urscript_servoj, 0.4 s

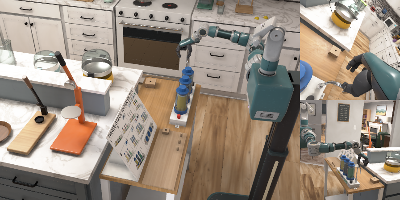R joints 124 101 -118 92 83 -59 0, 445 -570 1090, 0 -1 -100, 99 -14 0, 36, tips 14 21 124, 24 73 126, 6 72 125, -10 40 66, -21 39 59. Torso joints 790. Base. Camera 417 1377 2185, 10 -79 -60, -99 -14 2
servoj([2.1698, 1.7670, -2.0596, 1.6129, 1.4505, -1.0248, 0.0043])
rq_move(159)
set_thumb([0.014, 0.021, 0.124])
set_index([0.024, 0.073, 0.126])
set_middle([0.006, 0.072, 0.125])
set_ring([-0.010, 0.040, 0.066])
set_little([-0.021, 0.039, 0.059])
set_torso([0.790])
set_base([0.000, 0.000, 0.0000])

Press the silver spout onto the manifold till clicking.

servoj([2.1485, 1.7647, -2.0893, 1.6008, 1.4590, -0.9768, -0.0025])
rq_move(158)
set_thumb([0.015, 0.022, 0.124])
set_index([0.024, 0.072, 0.126])
set_little([-0.021, 0.040, 0.059])
set_base([0.000, 0.000, 0.0001])
